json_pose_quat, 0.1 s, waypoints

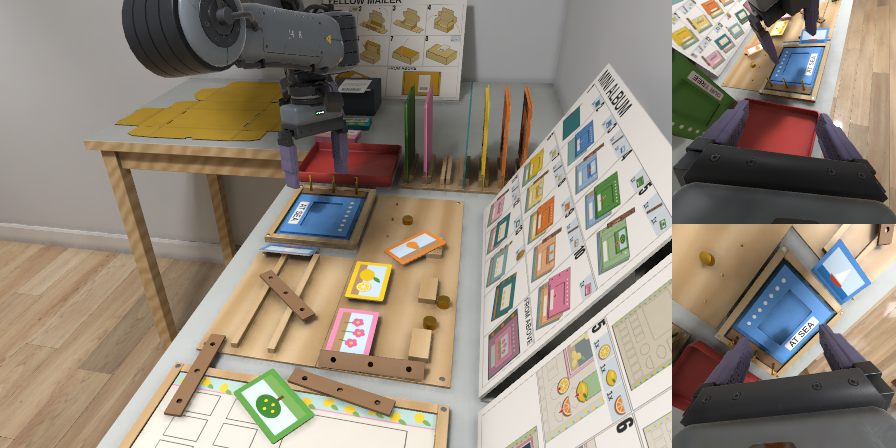R 247 -123 82, -4 -15 -99, -97 -22 8, 94. L 324 57 107, -14 -82 -55, -82 41 -40, 94. Base. Camera -50 -876 463, 34 79 -52, 90 -43 -5
{"right": {"position": [0.247, -0.123, 0.082], "rotation": [0.073, 0.781, -0.619, 0.031], "gripper": 0.094}, "left": {"position": [0.324, 0.057, 0.107], "rotation": [0.272, 0.384, -0.793, 0.386], "gripper": 0.094}, "base": [0.000, 0.000, 0.000]}

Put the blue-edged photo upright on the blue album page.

{"right": {"position": [0.218, -0.150, 0.073], "rotation": [0.117, 0.642, -0.756, 0.051]}, "left": {"position": [0.325, 0.057, 0.106], "rotation": [0.267, 0.382, -0.797, 0.385]}}
